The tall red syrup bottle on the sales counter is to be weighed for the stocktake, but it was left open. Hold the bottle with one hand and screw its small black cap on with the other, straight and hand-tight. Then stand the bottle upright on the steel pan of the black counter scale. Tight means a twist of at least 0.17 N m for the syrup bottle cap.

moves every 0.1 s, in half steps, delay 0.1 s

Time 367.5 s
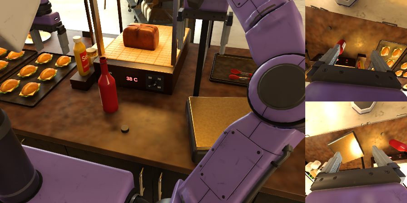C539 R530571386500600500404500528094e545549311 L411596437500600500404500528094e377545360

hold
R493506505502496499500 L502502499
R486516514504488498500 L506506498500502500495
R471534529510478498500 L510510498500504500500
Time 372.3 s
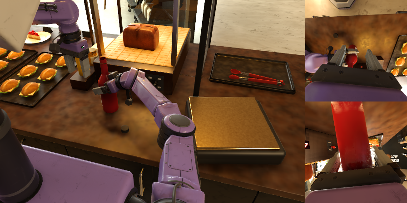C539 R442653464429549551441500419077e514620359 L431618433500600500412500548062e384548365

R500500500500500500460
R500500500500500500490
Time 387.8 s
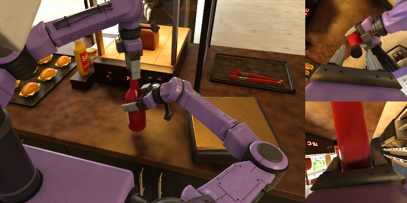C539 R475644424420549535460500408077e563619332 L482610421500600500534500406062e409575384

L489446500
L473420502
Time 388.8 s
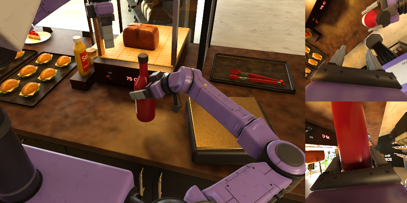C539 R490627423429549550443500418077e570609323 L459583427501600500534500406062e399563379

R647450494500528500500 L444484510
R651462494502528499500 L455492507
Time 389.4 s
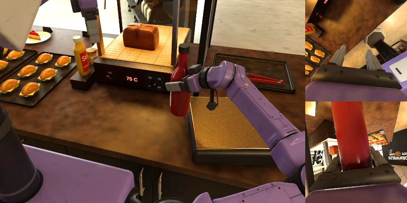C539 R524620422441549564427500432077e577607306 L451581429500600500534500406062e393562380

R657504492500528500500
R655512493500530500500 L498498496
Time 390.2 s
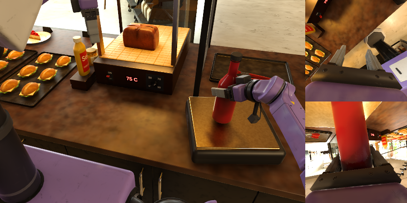C539 R563628420462549579410500457077e579607293 L451581429500600500534500406062e393562380

R512516497499512498500
R505510496
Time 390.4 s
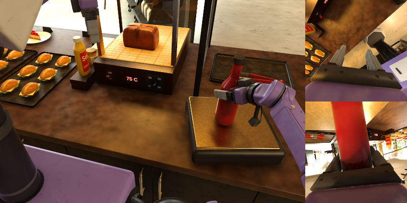C539 R565630420466549580408500461077e579608292 L451581429500600500534500406062e393562380

R500506496
R500502496500502500500
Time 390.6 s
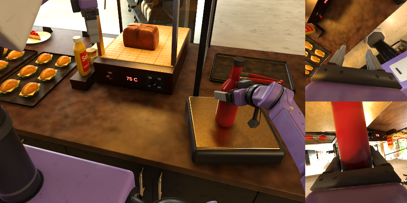C539 R565631420467549581408500462077e579608292 L451581429500600500534500406062e393562380

R498500496
hold
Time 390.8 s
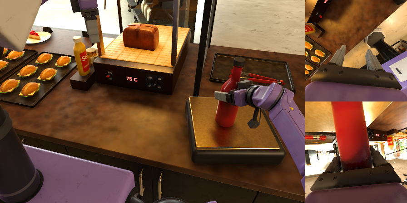C539 R565631420467549581407500462077e579608292 L451581429500600500534500406062e393562380

hold
hold
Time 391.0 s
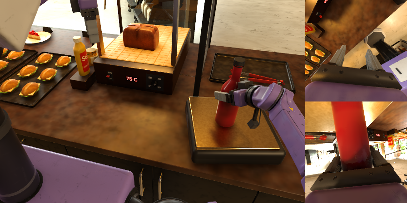C539 R565631420467549581407500462077e579608292 L451581429500600500534500406062e393562380

R499494498500500500500
hold
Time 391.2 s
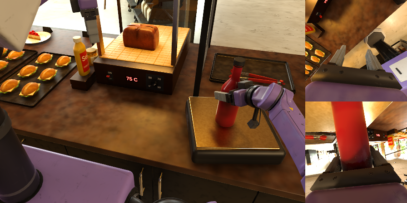C539 R565631420467549581407500462077e579608292 L451581429500600500534500406062e393562380

hold
hold
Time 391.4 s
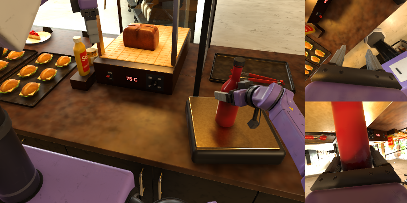C539 R565631420467549581407500462077e579608292 L451581429500600500534500406062e393562380

hold
hold
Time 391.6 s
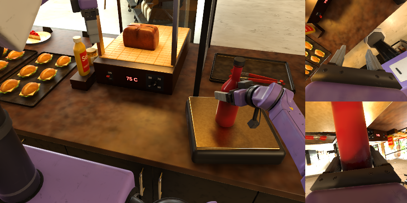C539 R565631420467549581407500462077e579608292 L451581429500600500534500406062e393562380

hold
hold
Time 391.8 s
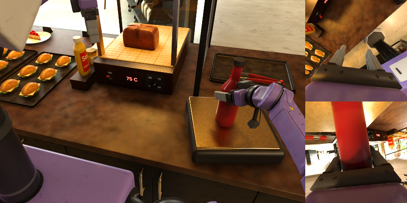C539 R565631420467549581407500462077e579608292 L451581429500600500534500406062e393562380

R498494496
hold
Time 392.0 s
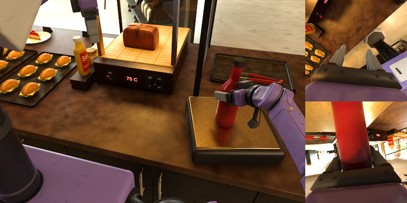C539 R565631420467549581407500462077e579608292 L451581429500600500534500406062e393562380

hold
hold
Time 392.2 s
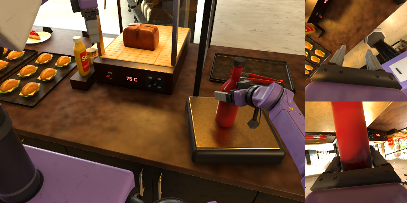C539 R565631420467549581407500463077e579608292 L451581429500600500534500406062e393562380

hold
R497498499500500500517
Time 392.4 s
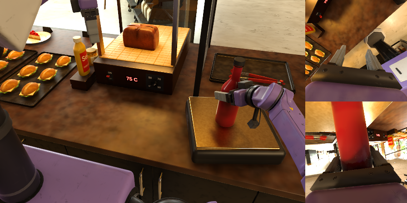C539 R565631420467549581407500463077e579608292 L451581429500600500534500406062e393562380

hold
hold
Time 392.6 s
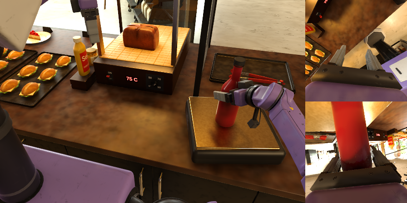C539 R565630420467548581407500463094e579607292 L451581429500600500534500406062e393562380

hold
R504502494
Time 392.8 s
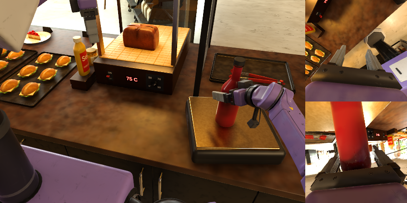C539 R565630420467549581407500463094e579608292 L450581429500600500534500406062e393562380

R511494478
R518480454
